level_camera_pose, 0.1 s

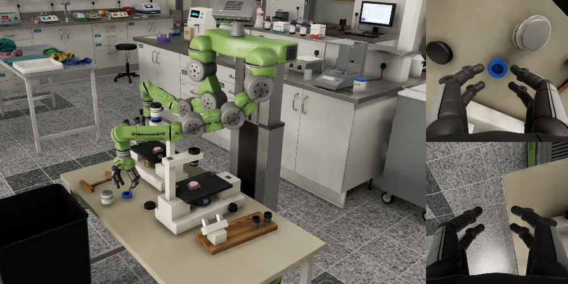R -354 873 2212, 0 100 0, 46 0 -89, 50, tips 19 -33 147, 18 33 146, -18 33 146, -18 -33 146. L -377 911 1629, 1 100 0, -94 1 35, 45, tips 18 31 147, 18 -30 147, -18 -31 147, -18 31 147. Base. Camera 976, 1 39 92, 100 -2 0
R412718803500600500546500411050t500500500i500500500m500500500r500500500 L406728657501600500406501535045t500500500i500500500m500500500r500500500 B500500500

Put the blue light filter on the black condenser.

Rt500499500i500501500m500501500r500499500 L406728657500600500406500535045
